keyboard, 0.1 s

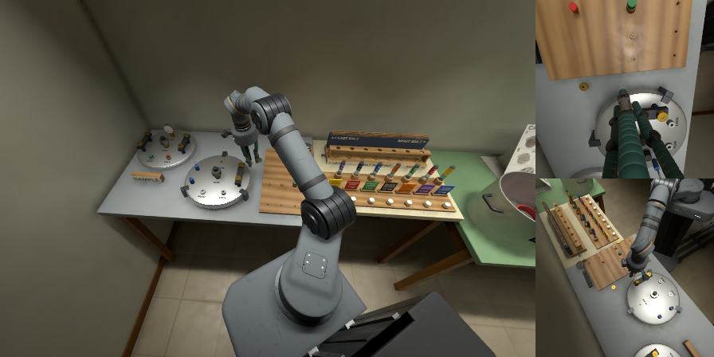R -73 701 670, 12 99 2, 54 -5 -84, 28. Base. Head -28 51. Camera 832, 0 78 63, 100 0 0

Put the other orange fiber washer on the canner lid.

> a22 r3 w9 i1 q7 l1 x8
